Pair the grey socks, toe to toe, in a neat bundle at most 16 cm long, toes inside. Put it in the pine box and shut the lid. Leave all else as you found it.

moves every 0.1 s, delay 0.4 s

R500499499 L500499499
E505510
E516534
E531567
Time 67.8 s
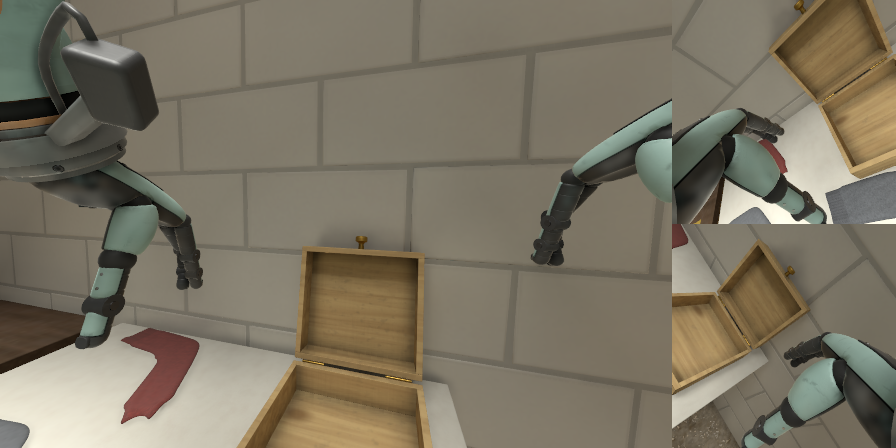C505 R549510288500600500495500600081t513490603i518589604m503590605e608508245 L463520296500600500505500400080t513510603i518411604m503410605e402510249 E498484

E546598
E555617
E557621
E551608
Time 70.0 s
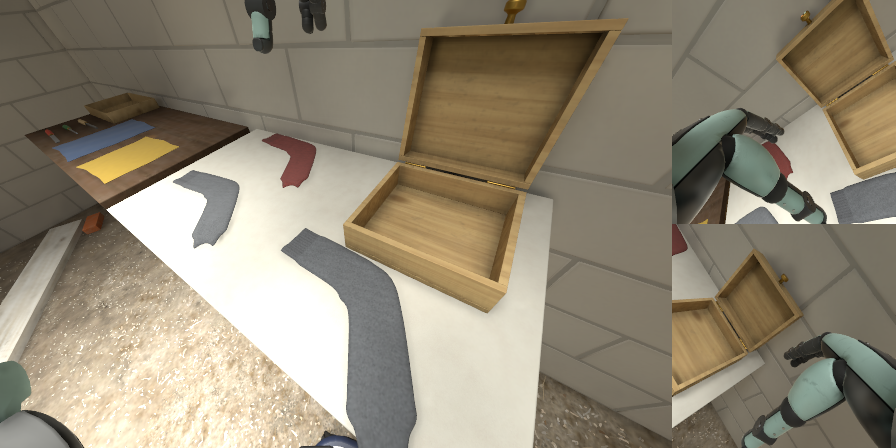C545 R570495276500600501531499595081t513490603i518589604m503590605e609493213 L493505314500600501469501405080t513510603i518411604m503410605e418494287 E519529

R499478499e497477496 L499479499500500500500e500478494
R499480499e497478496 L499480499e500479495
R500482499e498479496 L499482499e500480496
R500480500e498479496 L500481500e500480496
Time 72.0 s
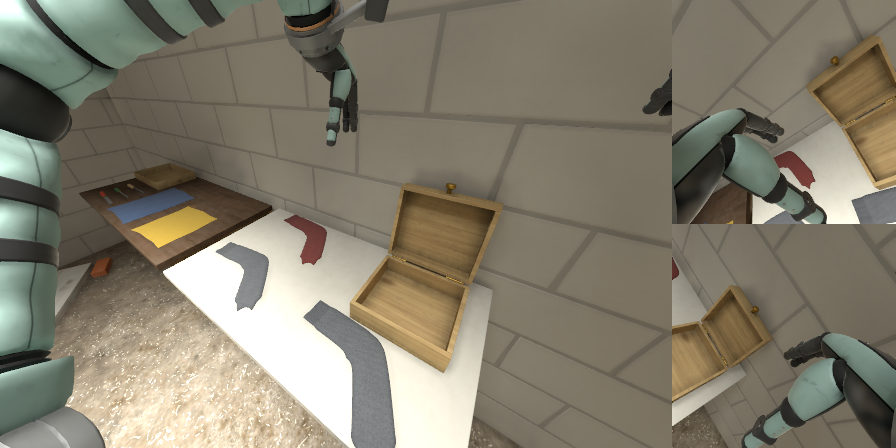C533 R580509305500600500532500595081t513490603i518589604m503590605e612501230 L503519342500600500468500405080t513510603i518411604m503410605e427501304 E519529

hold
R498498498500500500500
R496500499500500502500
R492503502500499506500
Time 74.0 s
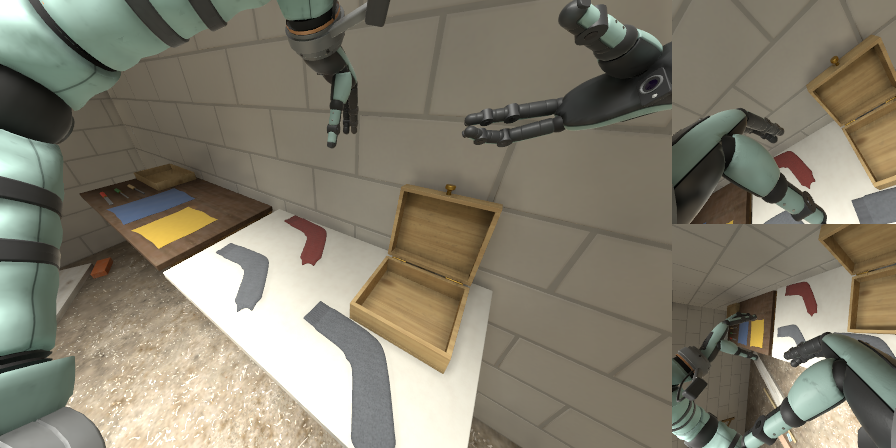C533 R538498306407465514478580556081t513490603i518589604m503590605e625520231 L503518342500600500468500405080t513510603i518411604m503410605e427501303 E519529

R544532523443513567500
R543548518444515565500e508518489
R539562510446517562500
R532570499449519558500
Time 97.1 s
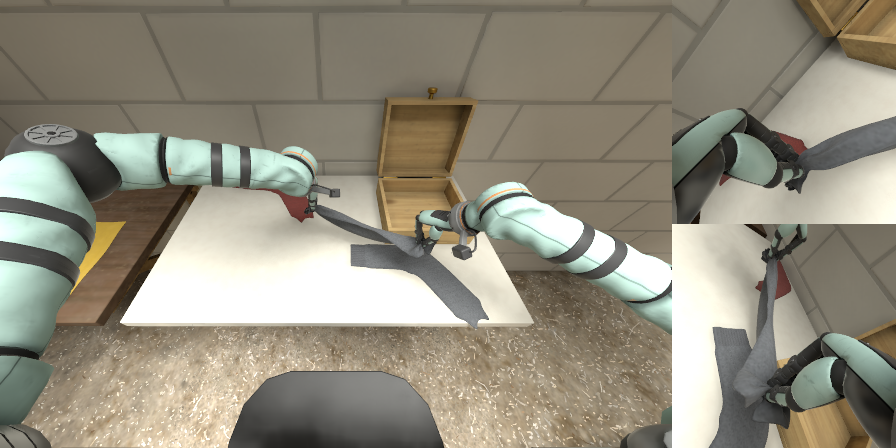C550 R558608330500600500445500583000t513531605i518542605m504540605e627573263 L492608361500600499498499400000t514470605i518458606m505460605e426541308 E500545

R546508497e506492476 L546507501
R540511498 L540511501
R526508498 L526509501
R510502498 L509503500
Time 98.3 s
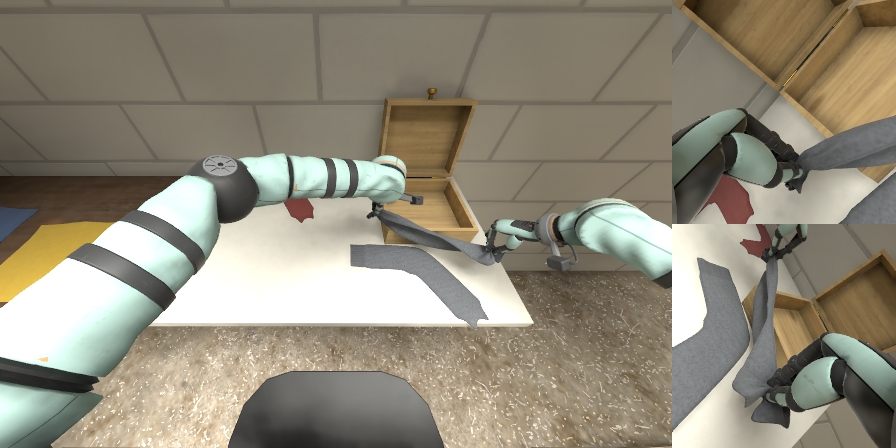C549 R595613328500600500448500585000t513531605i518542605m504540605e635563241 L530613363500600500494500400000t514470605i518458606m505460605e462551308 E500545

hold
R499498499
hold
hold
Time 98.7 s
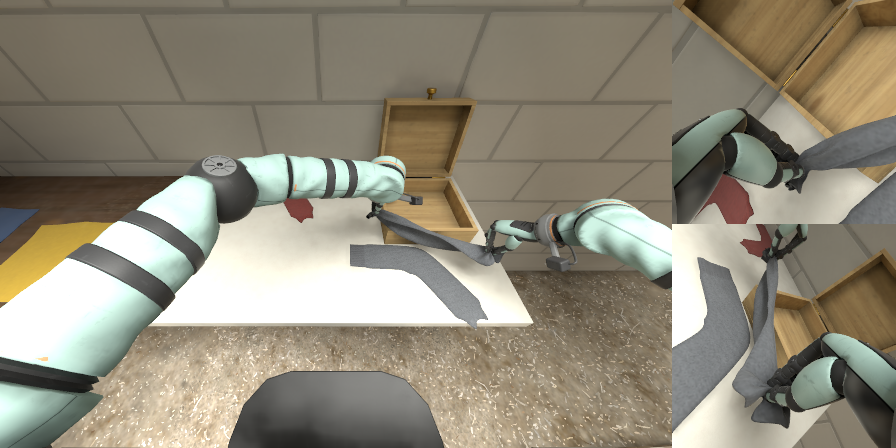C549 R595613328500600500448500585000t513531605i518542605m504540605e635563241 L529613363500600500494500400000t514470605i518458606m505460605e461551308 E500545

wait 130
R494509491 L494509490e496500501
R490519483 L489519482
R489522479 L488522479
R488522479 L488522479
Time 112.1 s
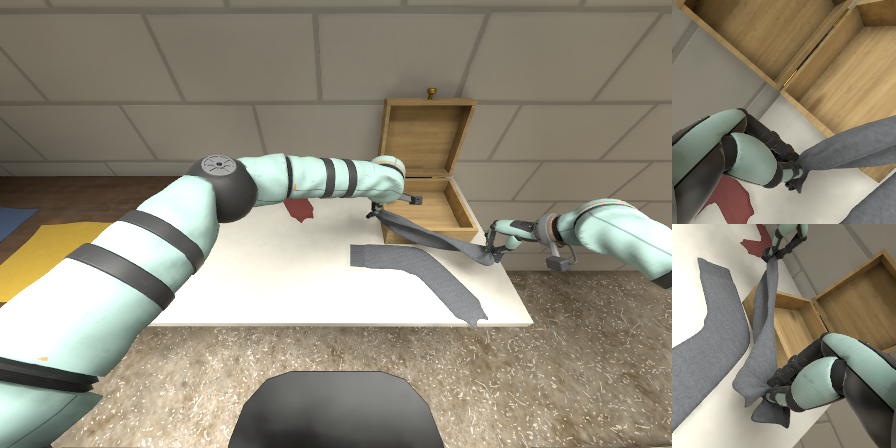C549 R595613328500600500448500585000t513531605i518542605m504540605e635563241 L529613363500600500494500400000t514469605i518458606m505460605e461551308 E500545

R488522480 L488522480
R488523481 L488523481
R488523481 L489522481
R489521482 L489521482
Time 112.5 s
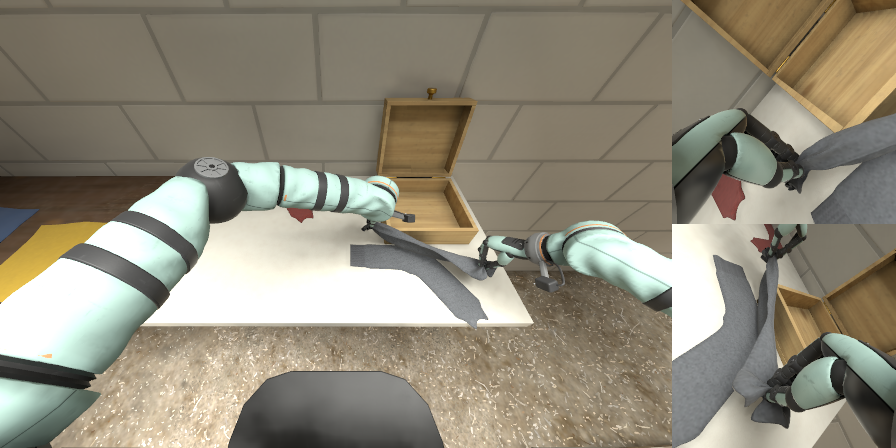C549 R591623320500600500448500585000t513531605i518542605m504540605e635567236 L525623355500600501494501400000t514469605i518458606m505460605e456553309 E500545

R491518485 L490519484
R492516487e494517491 L492517487499500500500
R494513491 L494515491
R496511494 L496513494
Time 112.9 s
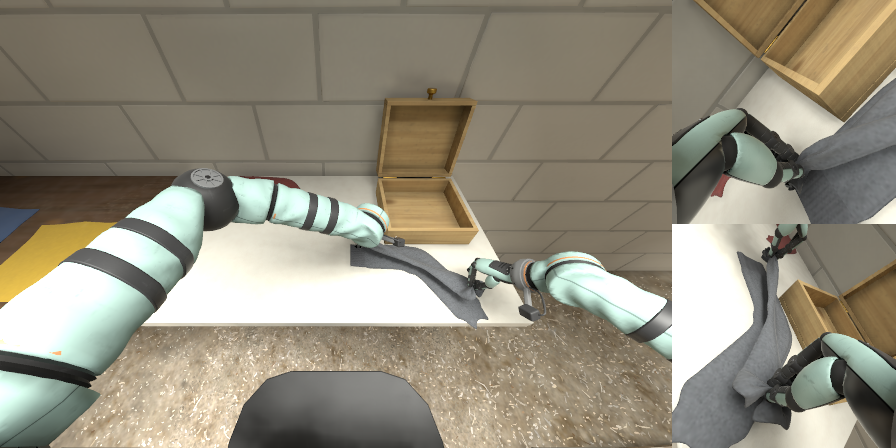C549 R586634312500600500448500585000t513531605i518542605m504540605e634574231 L520634347500600500494501400000t514469605i518458606m505460605e452558310 E500545

L498507497
R499500498 L499501498
hold
hold
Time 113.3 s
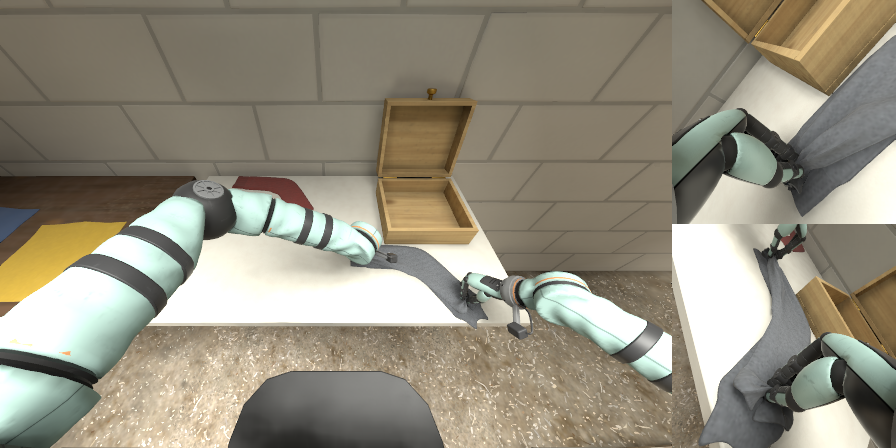C549 R584641309500600500448500585000t513531605i518542605m504540605e632580228 L518641343500600500494500400000t514469605i518458606m505460605e451562309 E500545

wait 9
R499498499t503529486i498483491m500493495 L499498499t503470486i497518491m499507496e501497500
R499496499501500500500t501507497i500503500m499510501 L499495499t500489495i499499500m499494500e502495501
R500494496504500502500t500482500i500527502m500528501 L499487499t499512500i500482501m499477502e500491502
R501492493506500504500t500471500i500531501m501530501 L499479499t499521500i500476500m499473502
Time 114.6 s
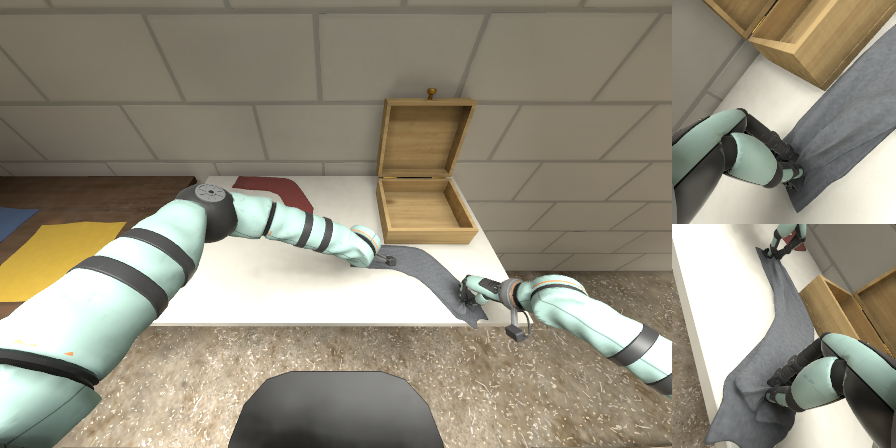C549 R584641308500600500448500585000t513531605i518542605m504540605e631580227 L518642343500600500494500400000t514469605i518458606m505460605e451563309 E500545

R502490491507500504500t500467499i499528499m501527499 L499474499t499526500i499476498m499477500
R502490491508500504500t500481499i499516498 L499476499t500516499i499486498
R501493495t500493499 L500484499t500505499m500496499
Ri500502499 Li500499500
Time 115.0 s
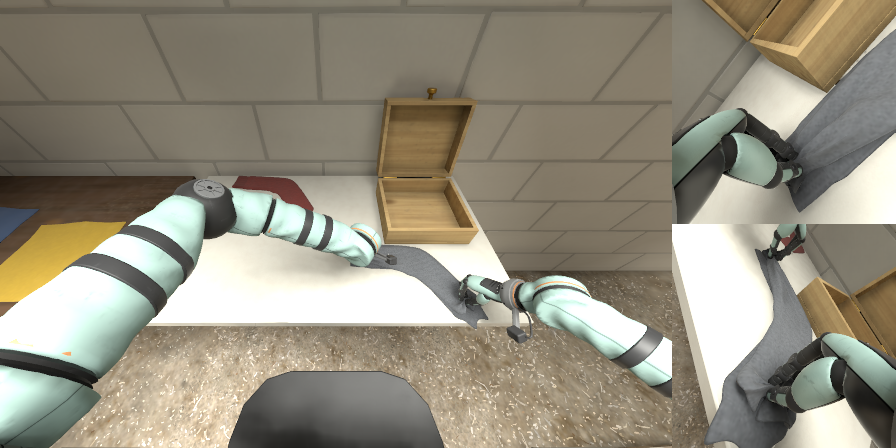C550 R584639307498600504448496585015t513527605i518554607m502555606e632578223 L518638343500600500494500400009t513471604i518450607m504448606e450558310 E500545

Rt500501500
hold
Li500501500
hold
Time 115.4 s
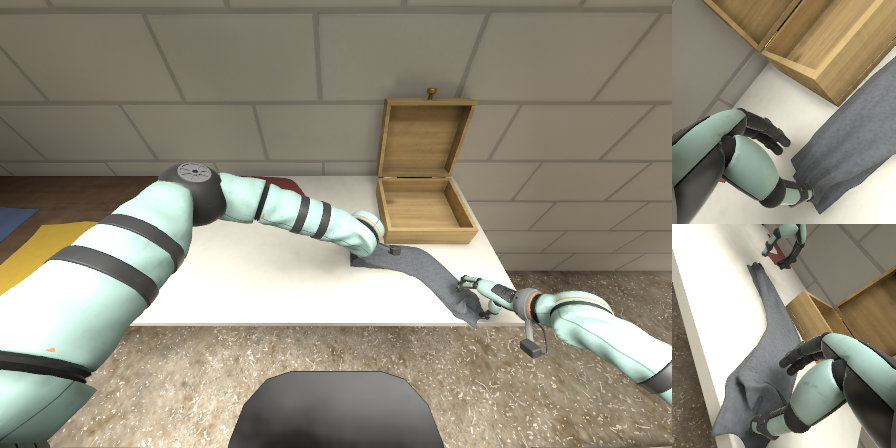C549 R585637306493599512449486585061t513502604i517576606m503575605e632576219 L518630343500600500494500400046t513490604i517431605m503431605e449554311 E500545

R498498498
hold
R499498499
hold
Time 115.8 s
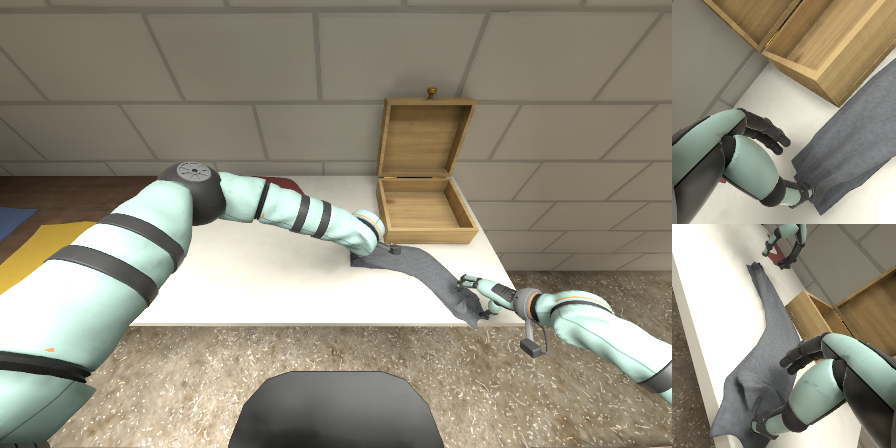C550 R585637305493599512448486585060t512503604i517575605m503576605e632576218 L518631343500600499494499400045t513490604i518432605m503431605e449554310 E500545

R499498499
hold
hold
hold
hold
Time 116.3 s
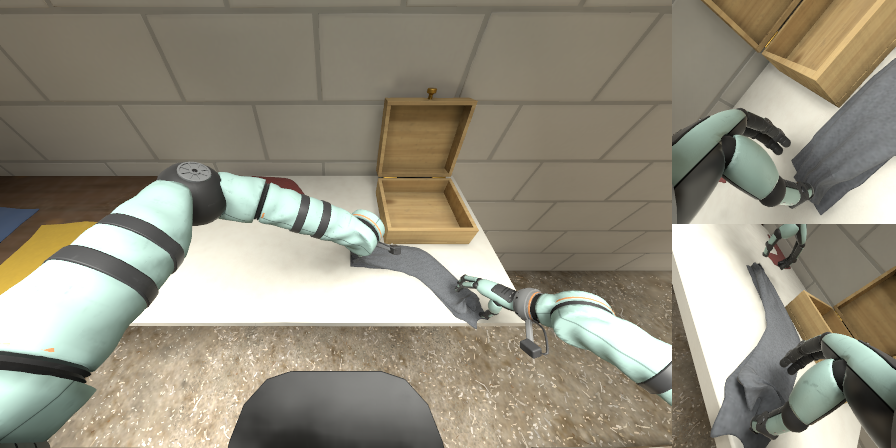C549 R584637305493599512448486585060t512503604i517575605m503576605e632576218 L518631343500600500494500400045t513490604i517432605m503431605e449554310 E500545

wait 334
R501506499t500505500i500494500m500495500 L491492498
R502514499 L483485497
R501515499t500505500i500494500m500495500 L478481496
R499511499t500505500i500494500m500495500 L476480496
R499505499t500505500i500495500m500495500 L473479496
R499502500i500495500m500495500 L471478496500501500500e472479497
R498502502t501505500i501495500m500495500 L469479496
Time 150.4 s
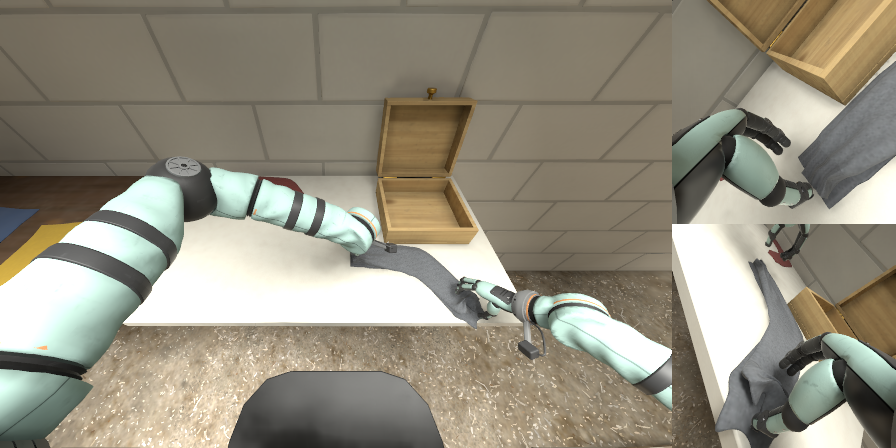C549 R585641305493599512449486585052t513507604i517570605m503572605e631579218 L513627342500600500494500400045t513489604i517432605m503431605e442550311 E500545

R498502503t501505500i501495500m500495500 L468480496
R498502502t501505500i500496500m500495500 L467481496
R498501502501500501500t500505500i500496500m500495500 L466481496
R497501502t500505500i500496500m500495500 L465483496
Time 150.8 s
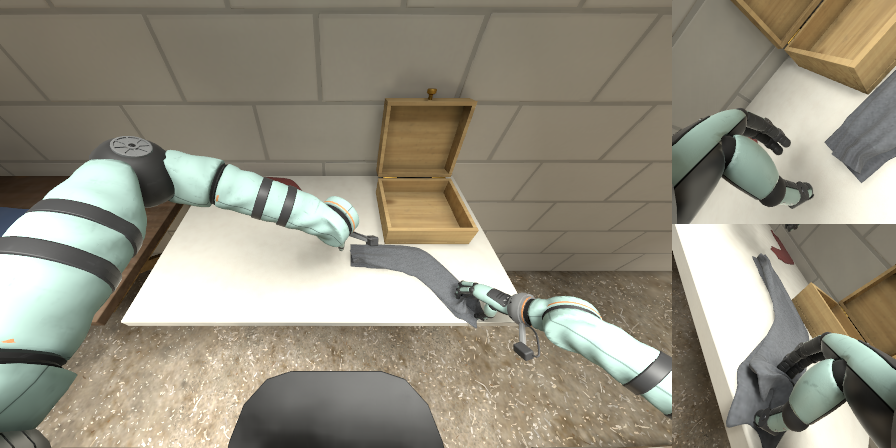C549 R585643306494599511448487585044t512509604i517565605m503566605e631580220 L502618341501600500493500400045t513489604i517432605m503431605e430542310 E500545

R497501502t500505500i500496500m500495500 L465485495500501500500
R498501502t501505500i500496500m500495500 L466487495
R498501502t501505500i500496500m500495500 L467489496
R498501502t501505500i500496500m500495500 L469492496
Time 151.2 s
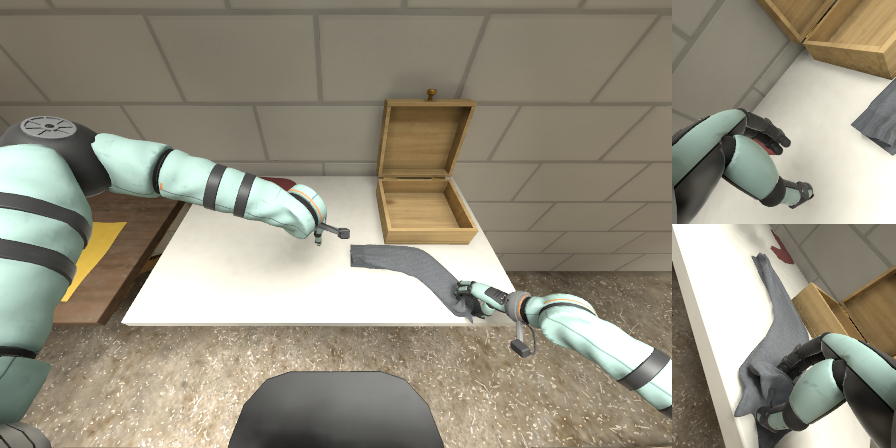C549 R585643307493599512448487585036t512512604i518560605m503560605e631581221 L487610339501600500493500400045t513489604i517432605m503431605e415536305 E500545

R498501502t501505500i500496500m500495500 L471494496
R498501502i500496500m500495500 L473495496e480494483
R498501502t500504500i500496500m500495500 L475496496500501501500
R498501502t500504500i500496500m500495500 L478497497
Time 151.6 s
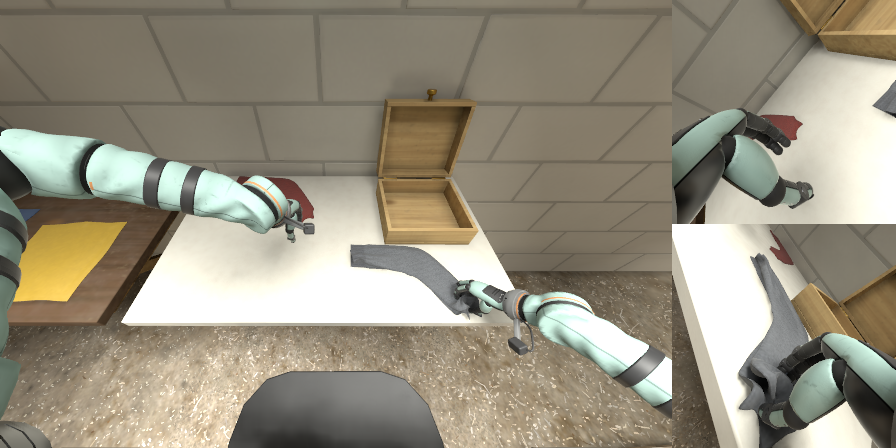C549 R584643308493599512448486585027t512516604i518555605m503555605e630582222 L472605337501600500492501400045t513489604i517432605m503431605e401533297 E500545

R498500502t500504501i500496500m500495500 L482498498
Rt500504501i500496501m500495500 L490499498
Rt500505500i500496500m500494499 L497499499
R500501499t500506500i500495500m500494500
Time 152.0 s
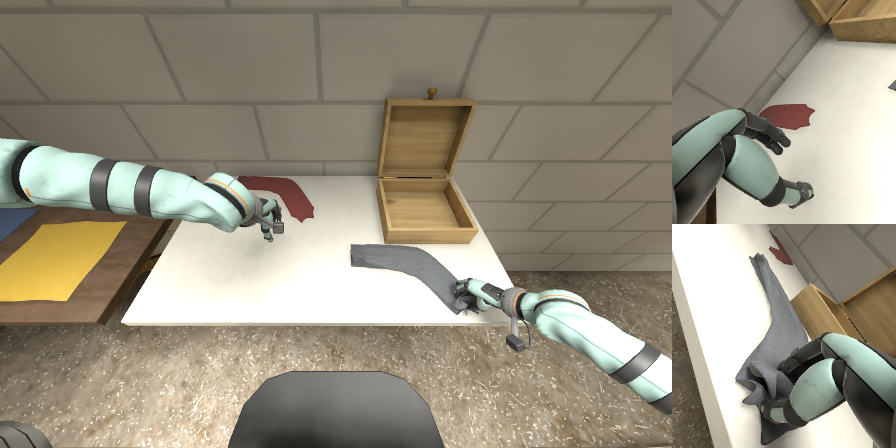C549 R584643309493599512448486585018t512519604i518550605m503549605e630583222 L461603336500600501491501400045t513489604i517432605m503431605e392531289 E500545

Rt500507500i500494499m500494500
Ri500495499m501494500
Rt500507499i500495498m501499499
Rt501509498m501496498
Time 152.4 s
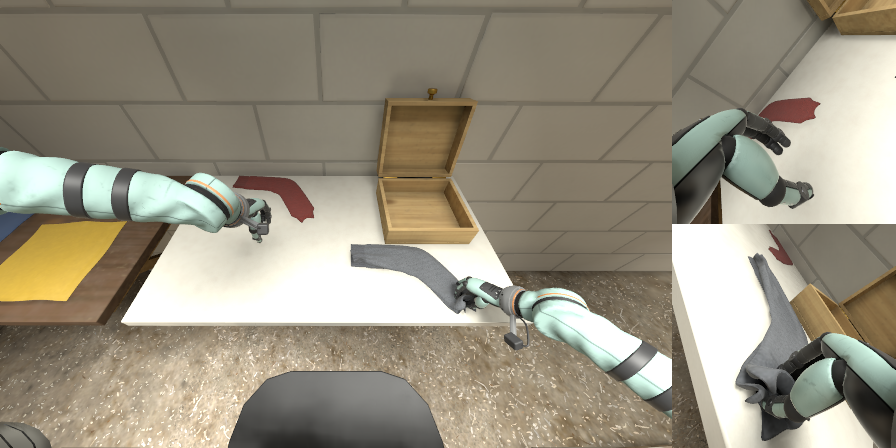C549 R583643310493599512448486585009t512523605i518545606m503544605e630583223 L457603335500600500491500400045t513489604i517432605m503431605e390531287 E500545

Rt502521493i498488495m501492496 L501499499
Rt504531486i497482491m501488494
Rt504533484i496480489m501487493
Rt504534484m500487493
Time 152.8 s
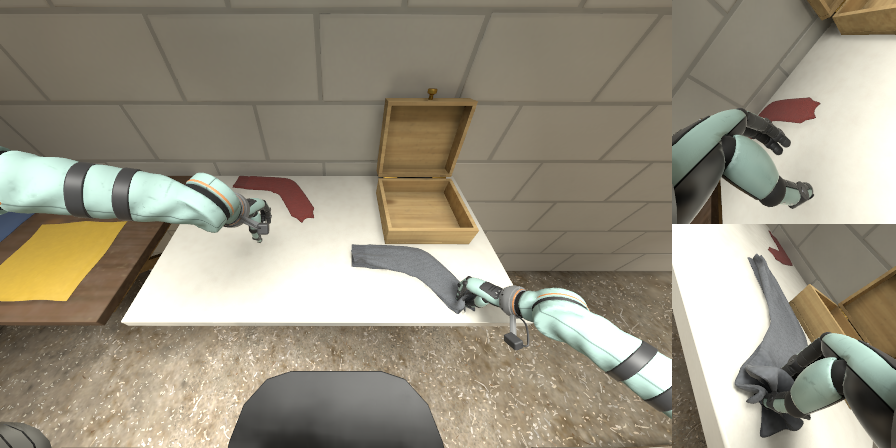C549 R583643310493599512448486584004t512525605i518542605m504542606e630583223 L457603335500600500491500400045t513489604i517432605m503431605e391531287 E500545

Ri496480489
hold
hold
hold
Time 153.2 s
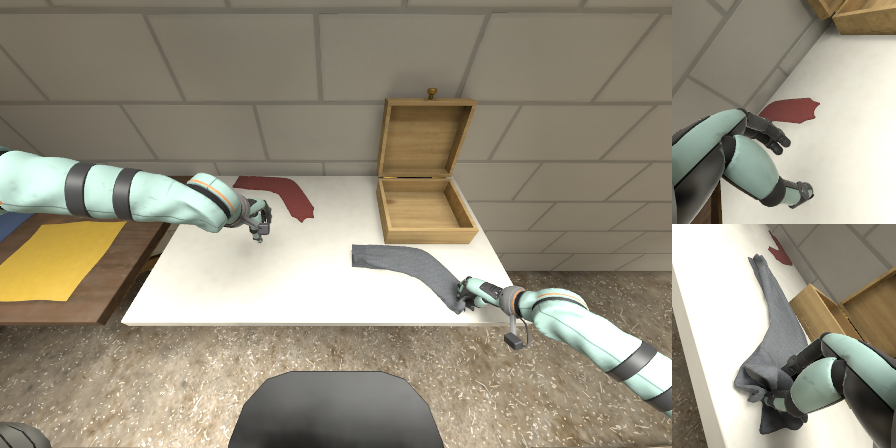C549 R583643310493599512448486584000t512527605i518540605m503540606e630583223 L458603335500600500491500400045t513489604i517432605m503431605e391531288 E500545

Rt504534483i497479488
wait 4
R495485505499497500500
R490469513499493499500
R487463518499491499500e509481528
R485462519499490499500e506483531
R483463523499488499500e503485537
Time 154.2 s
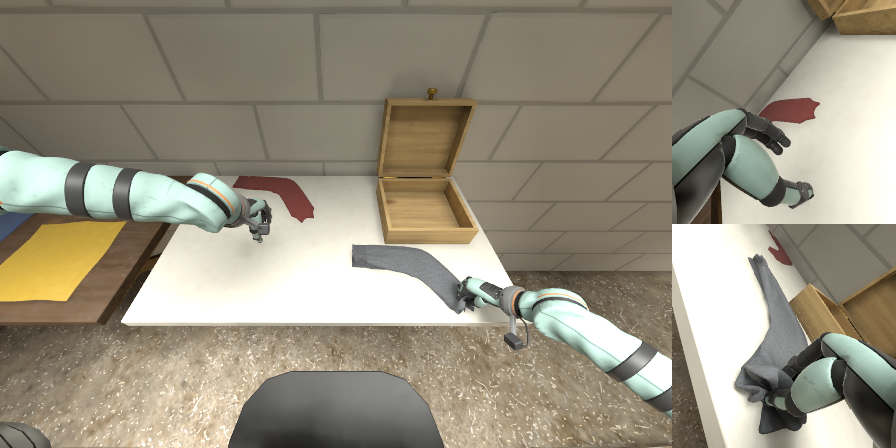C549 R583642310493599512448486584000t512528605i518540605m504540606e631582224 L458603335500600500491500400045t513489604i517432605m503431605e391531288 E500545

R480465527499486499500e498492543
R475470530499484499500
R470477531498482499500
R465487530498479498500m501488493
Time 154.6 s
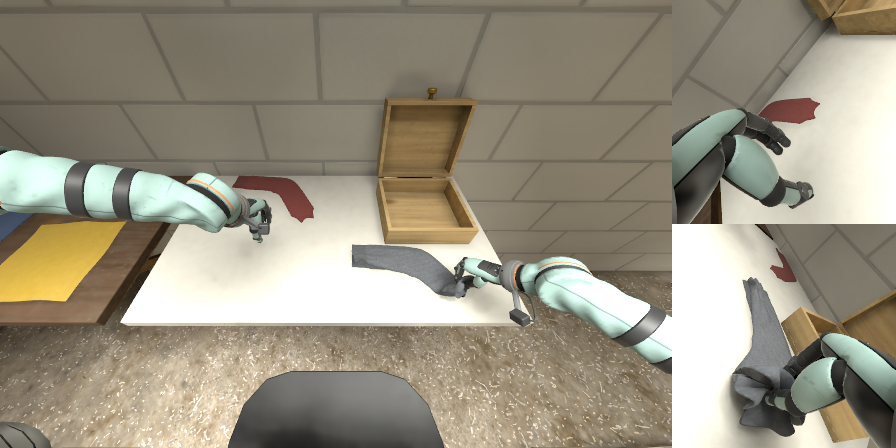C550 R577627318493599509436489576000t512528605i518540605m504540606e634573238 L457603335500600500491500400045t513489604i517432605m503431605e390530287 E500545

R461496527499478497500
R459507521500479498500
R460516515500481498500
R463522510500484498500
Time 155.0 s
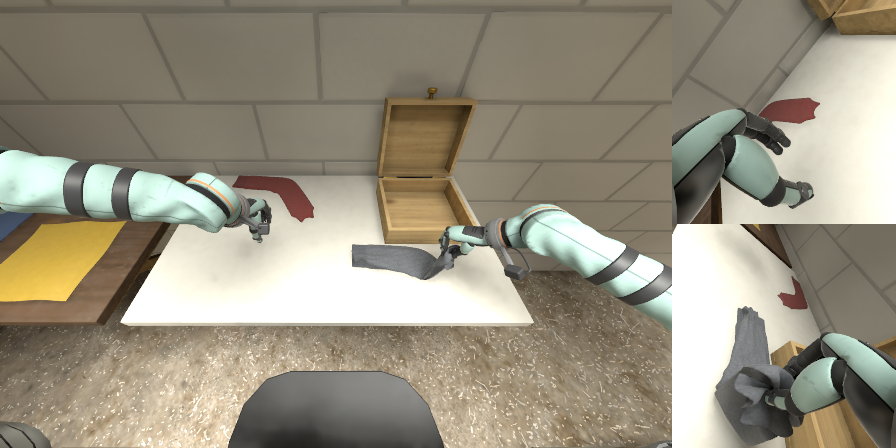C550 R566616332494600505418492557000t513528605i518540605m504539606e627576261 L457603335500600500491500400045t513489604i517432605m503431605e390530287 E500545

R466525507500486498500
R471526504500487498500
R475525503500489498500 L500498499
R478525502500491499500
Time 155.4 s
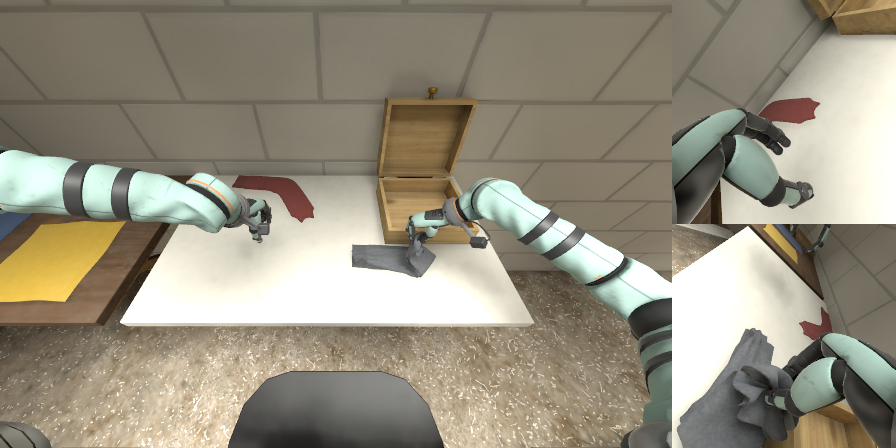C550 R548621340497600501404496529000t513528605i518540605m503538605e614583278 L458603335500600500491500400045t513489604i517432605m503431605e391530287 E500545

R481523501501493499500
R489514499501496499500
hold
hold
